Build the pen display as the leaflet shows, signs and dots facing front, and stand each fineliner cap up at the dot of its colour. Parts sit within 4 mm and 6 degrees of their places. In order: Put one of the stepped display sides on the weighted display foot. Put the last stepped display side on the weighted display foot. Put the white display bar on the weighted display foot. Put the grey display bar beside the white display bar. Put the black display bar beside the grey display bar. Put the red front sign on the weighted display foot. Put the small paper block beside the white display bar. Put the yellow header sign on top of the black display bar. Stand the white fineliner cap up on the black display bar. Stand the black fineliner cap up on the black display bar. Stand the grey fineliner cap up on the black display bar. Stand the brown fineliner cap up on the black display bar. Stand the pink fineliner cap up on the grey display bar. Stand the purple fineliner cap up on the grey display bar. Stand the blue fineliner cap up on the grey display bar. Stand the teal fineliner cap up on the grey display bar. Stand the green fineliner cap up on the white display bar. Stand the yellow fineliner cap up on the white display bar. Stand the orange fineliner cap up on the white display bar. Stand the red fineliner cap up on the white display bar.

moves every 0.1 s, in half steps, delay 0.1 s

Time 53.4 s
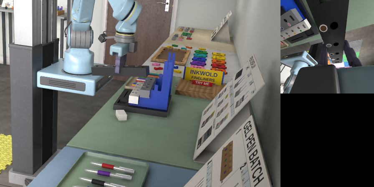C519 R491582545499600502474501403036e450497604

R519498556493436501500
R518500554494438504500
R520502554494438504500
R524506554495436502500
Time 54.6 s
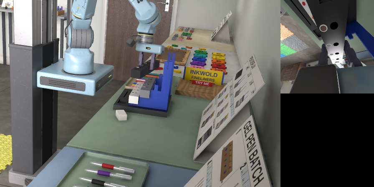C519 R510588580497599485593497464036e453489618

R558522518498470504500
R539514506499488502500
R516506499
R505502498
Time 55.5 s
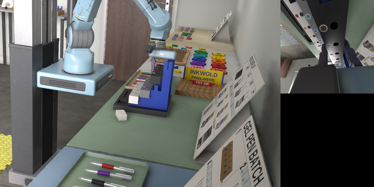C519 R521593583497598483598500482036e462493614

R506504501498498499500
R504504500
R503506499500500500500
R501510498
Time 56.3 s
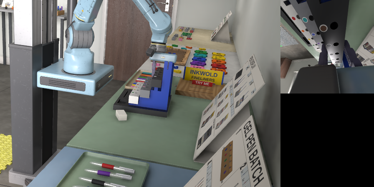C519 R522597583498598482599499483036e464495613

R500510500
R499510502
R500510500
R500510500
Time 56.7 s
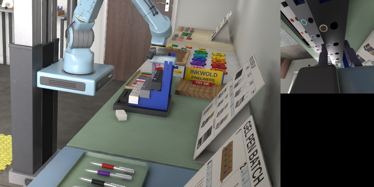C519 R523599584498598483599500483036e465496612

R500506500
R500504500500500500510
hold
hold
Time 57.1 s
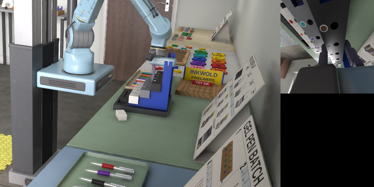C519 R523601583497598483599500483047e466497611

hold
hold
R497498501
R495496502
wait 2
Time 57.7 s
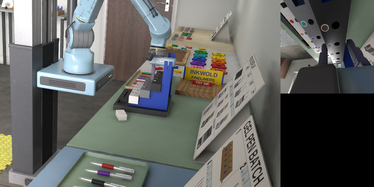C519 R522600584497598483599500483047e465496611

hold
R500484500
R500462500
R504428504500504500500
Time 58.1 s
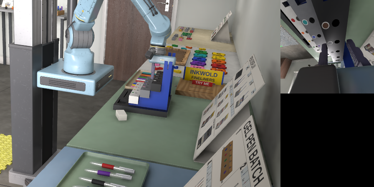C519 R522598584497598483599500483047e465496612

R513402513502510501469
R531396533504522502500
R549402551504534502500
R565420568504544502500
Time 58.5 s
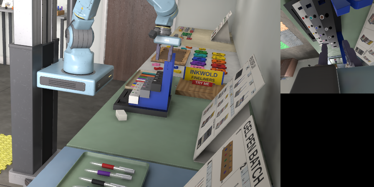C519 R526577589495599485596500471030e461490620

R573438578504552504500
R580458586504556506500e562518515
R586474592501558507500
R586490593499560506500
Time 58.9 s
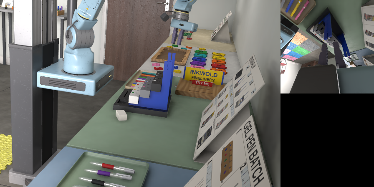C519 R545564609486599491573504432016e475492628

R587502594498560508500
R586514593497558510500
R584526593497558510500
R579540588496556509500
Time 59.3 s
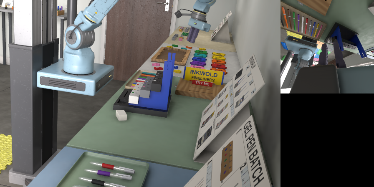C519 R561565628478598497540506409016e490499633

R577554583495554511500
R573570578495550511500
R567582573493544510500
R555594560494536508500e568586525
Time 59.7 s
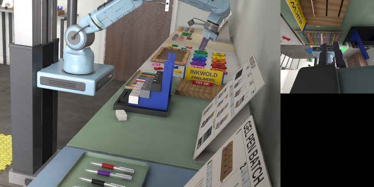C519 R579581648470595504497503400016e514519643

R544606551495530506500
R531610533498522504500
R519604520499514502500
R510580507
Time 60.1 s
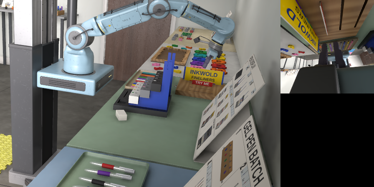C519 R586601656468594507481501402016e523532646

R503550504
R499522502
hold
hold
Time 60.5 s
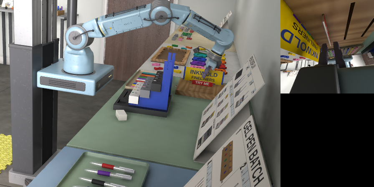C519 R587611657467594507479500402016e526539646

hold
R502506501498502499500
R502516501
R502530501
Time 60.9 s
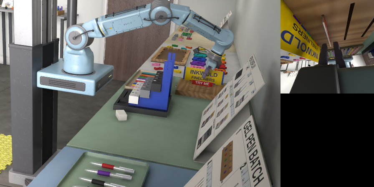C519 R587612657468594507478500402016e526539646

R500536500499500502500
R499530502
R500520500500500500497
R500508496
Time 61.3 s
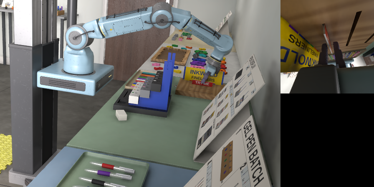C519 R587619657467594507478499402015e528543646

R499502493
hold
hold
R500500500500500500488
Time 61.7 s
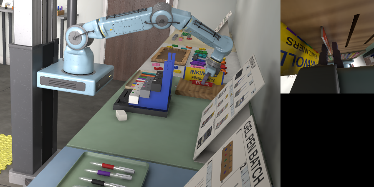C519 R587619656467594507478499402013e528543646

hold
hold
hold
hold
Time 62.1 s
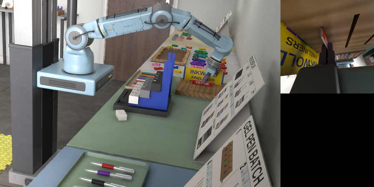C519 R587619656467594507478499402002e528543646

hold
R500498500
R500486500
R500472500
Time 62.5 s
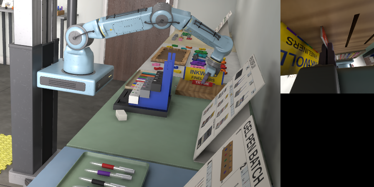C519 R587618656467594507478499402002e528542646

R500464500
R500468500
R500482500
R500494500
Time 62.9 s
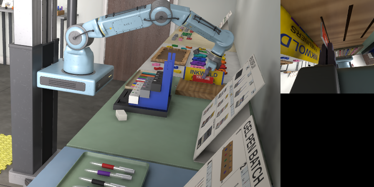C519 R587612656467594507478499402002e527539646

hold
hold
R496478498
R491454496500504500500
R470428485499512497500
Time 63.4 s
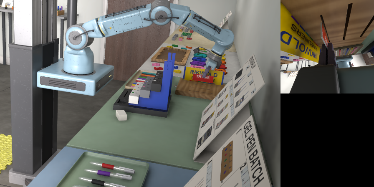C519 R587610656467594507478499402002e526538647

R445414475497520496500e440404468
R422418464496528496500
R409434458496534496500
R400450453498538495500
